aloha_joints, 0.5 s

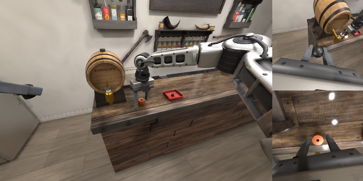R joints 111 33 -115 88 -71 79 42, 494 -167 38, 0 0 -100, 12 -99 0, 56. L joints 97 71 -58 136 -90 76 39, 391 181 226, 66 -37 -66, -50 -87 -1, 32. Torso joints 428. Base. Head -17 33. Camera 125 -26 351, 80 -24 -54, -29 -96 0
[1.695, 1.247, -1.007, 2.371, -1.571, 1.329, 0.679, 0.29, 1.945, 0.574, -2.004, 1.536, -1.247, 1.371, 0.736, 0.51, 0.428, 0.000, 0.000, 0.000, -0.291, 0.575]

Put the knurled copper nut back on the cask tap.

[1.695, 1.247, -1.007, 2.370, -1.571, 1.330, 0.679, 0.21, 1.936, 0.575, -2.006, 1.539, -1.254, 1.362, 0.739, 0.14, 0.427, 0.000, 0.000, 0.000, -0.290, 0.574]
